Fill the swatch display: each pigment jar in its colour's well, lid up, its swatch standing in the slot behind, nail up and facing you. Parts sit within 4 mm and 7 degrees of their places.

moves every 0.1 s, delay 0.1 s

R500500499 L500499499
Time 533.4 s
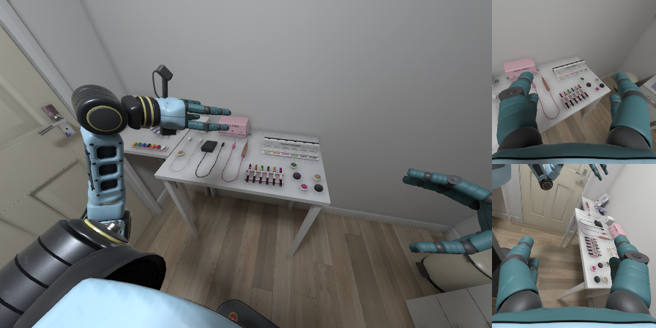C544 R578569288416536541526460588112t519434631i519566631m481566631r481434631e602601213 L473554350569537563571486431112t519566631i519434631m481434631r481566631e411602293 E528544

E491501
E468503
E435506
E401509
E373512
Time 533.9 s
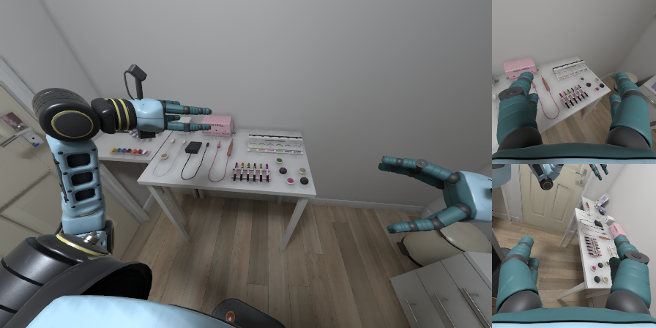C545 R564569303409536522507460592112t519434631i519566631m481566631r481434631e603600235 L449553343554537575583486447112t519566631i519434631m481434631r481566631e399602274 E516545

E357513
E355514
L500500498 E366512
E391510
E426507
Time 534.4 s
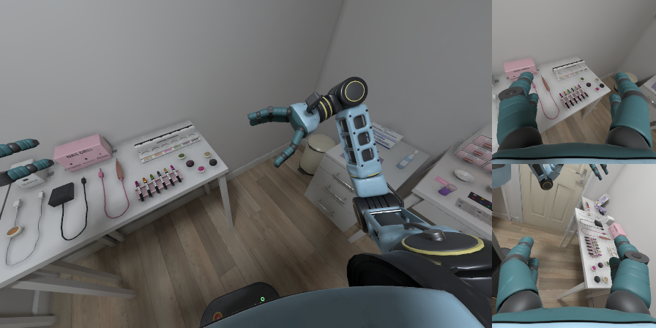C549 R499568329417536458445460574112t519434631i519566631m481566631r481434631e573599303 L386552284492537593598486514112t519566631i519434631m481434631r481566631e393600200 E475549

hold
hold
hold
hold
hold
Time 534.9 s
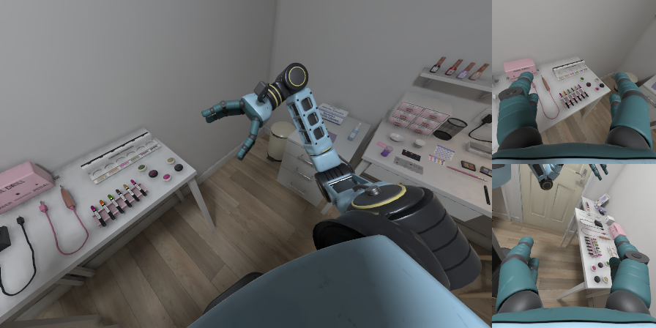C550 R485567329423536447436460566112t519434631i519566631m481566631r481434631e562598313 L379552268479537591595486527112t519566631i519434631m481434631r481566631e398600186 E467550

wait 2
R501497499 L501497499
R501493499e500493500 L501493499e500493500
R501485499e500486500 L500486499e500486500
R501478499e500478500 L500478499e500478500
R501471499e499473502 L501470499e497472501
R501467499e498470503 L501467499e495468501
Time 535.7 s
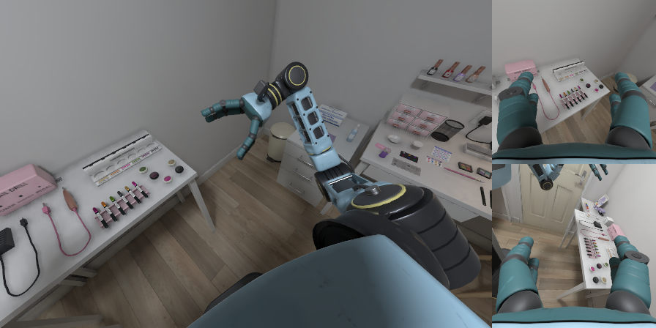C550 R485567328423536447436460566112t519434631i519566631m481566631r481434631e562599313 L379551268479537591595486527112t519566631i519434631m481434631r481566631e398601186 E467550

R500468499e498470502 L501468499e496469501
R500470499e499471501 L501470499e499471500
R500470499e499471501 L501470499e499470500
R501471499e500472500 L501471499e500472500
R501472499e500472500 L501472499e500472500
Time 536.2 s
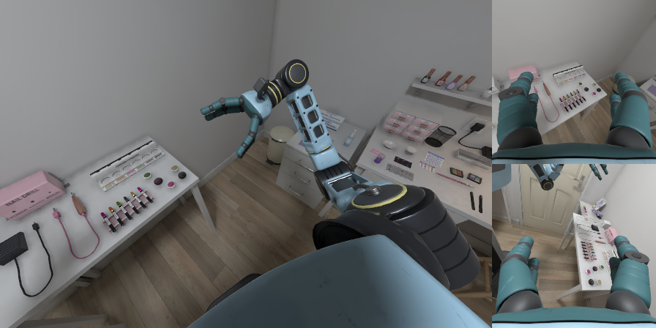C550 R485565328423536447436460566112t519434631i519566631m481566631r481434631e562599313 L379550268479537591595486528112t519566631i519434631m481434631r481566631e397600186 E467550

R501473499e500473500 L501472499e501473500
R501471499e500472500 L501471499e500472500
R501472499e500472500 L501472499e501472500
R501471499e500471500 L501471499e500471500
R501472499e500472500 L501472499e501472500
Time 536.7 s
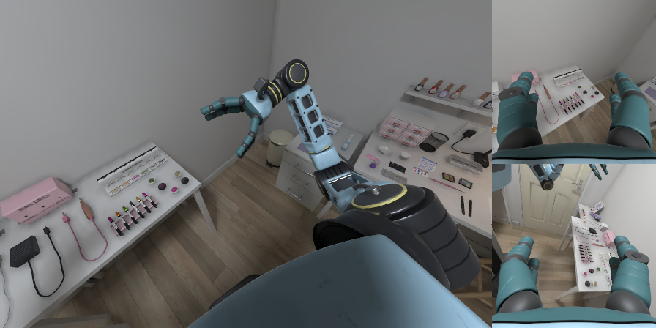C550 R485566328423536447436460566112t519434631i519566631m481566631r481434631e562598313 L379550268479537591595486527112t519566631i519434631m481434631r481566631e397599186 E467550

R501472499e500472500 L501472499e501472500
R501475499e500474498 L501475499e504475499
R501481499e500478497 L501481499e506481499
hold
hold
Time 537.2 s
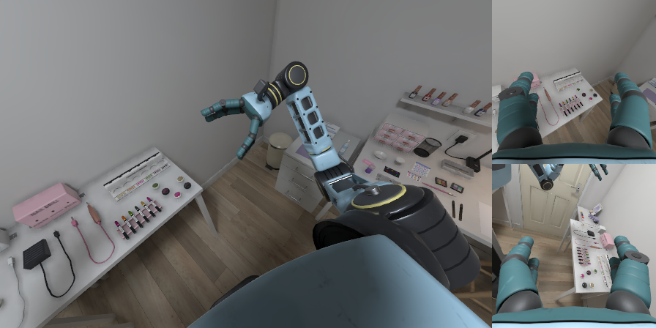C550 R485567328423536447436460566112t519434631i519566631m481566631r481434631e562599313 L379551268479537591595486527112t519566631i519434631m481434631r481566631e398601186 E467550

hold
hold
hold
R500503500499502498500
R500513504495508492500
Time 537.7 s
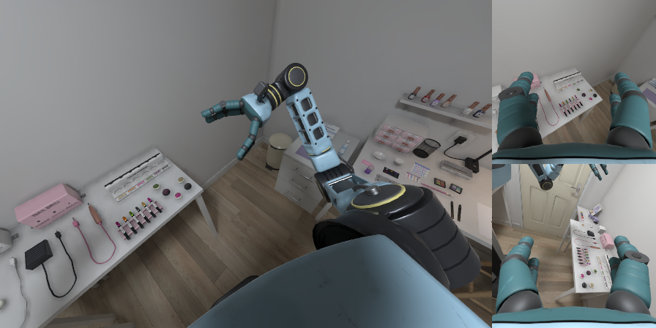C550 R485568329423536447436461566112t519434631i519566631m481566631r481434631e562599312 L379552268479537591595486527112t519566631i519434631m481434631r481566631e398600186 E467550

R501530511489517483500e512504491
R503549518483527473500e518507486
R508567524477538465500e524508480
R517584528473549458500e531507475
R528595530472559454500e537505470
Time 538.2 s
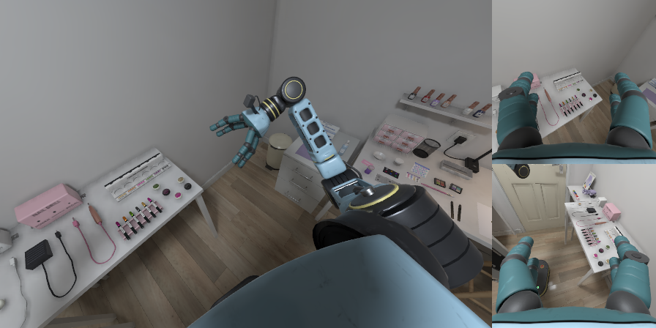C550 R486588336423553465459500591112t519434631i519566631m481566631r481434631e569601306 L379552268479537591595486527112t519566631i519434631m481434631r481566631e398600186 E467550

R542601530474567453500 L501499499
R556600527478572455500
R567594523484574459500e544491466
R573582518492572465500e542486468
R573567514499567471500e539482472
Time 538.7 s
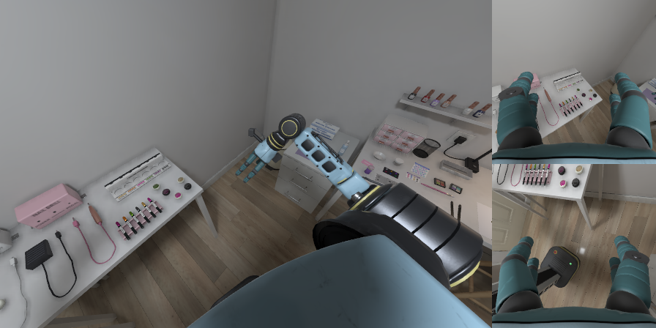C550 R504624347448586502549528583112t519434631i519566631m481566631r481434631e582601295 L379552268479537591595486527112t519566631i519434631m481434631r481566631e398600186 E467550

R568551509506559477500e534480476
R559536506510550483500e528480480
R548524503511540488500e523481485
R536515501511530492500e517484489
R524508500509520495500e512489493
